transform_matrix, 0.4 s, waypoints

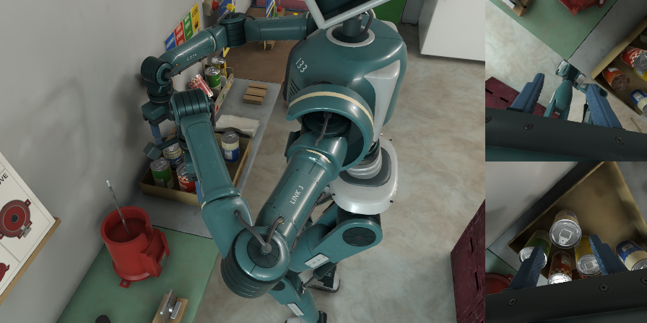R 484 44 939, 1 0 -100, -46 -89 -1, 66. L 294 297 1045, 1 0 -100, 40 -92 0, 61. Base. Camera 50 829 1692, 19 -68 -71, -97 -24 -3
right matrix: 0.888 -0.460 0.008 0.484 -0.460 -0.888 0.003 0.044 0.005 -0.007 -1.000 0.939; gripper: 0.066
left matrix: 0.917 0.398 0.010 0.294 0.398 -0.917 0.003 0.297 0.010 0.001 -1.000 1.045; gripper: 0.061
base: 0.000 0.000 0.000

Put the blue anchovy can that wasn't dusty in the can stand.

right matrix: 0.890 -0.456 0.008 0.486 -0.456 -0.890 0.005 0.044 0.005 -0.008 -1.000 0.892
base: 0.000 0.000 0.001
